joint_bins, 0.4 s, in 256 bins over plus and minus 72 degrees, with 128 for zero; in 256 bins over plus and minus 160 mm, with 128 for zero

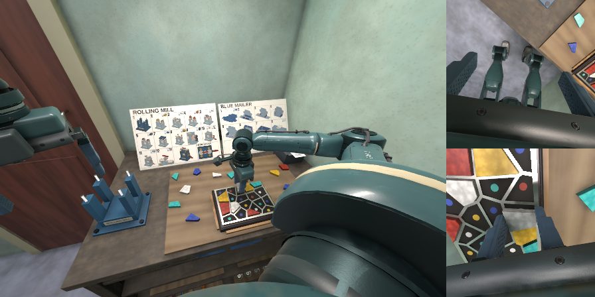R joints 37 79 -47 119 77 -86 -31, 355 -368 76, 0 0 -100, 93 -37 0, 39. L joints 112 21 -85 94 -68 101 -104, 414 44 336, 0 0 -100, 0 -100 0, 110. Torso joints 408. Base. Head -41 35. Camera 96 -58 533, 62 -54 -57, -66 -75 0

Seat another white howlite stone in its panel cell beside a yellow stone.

126 127 126 127 125 131 128 67 128 128 128 128 128 128 128 255 128 128 128 128 128 128
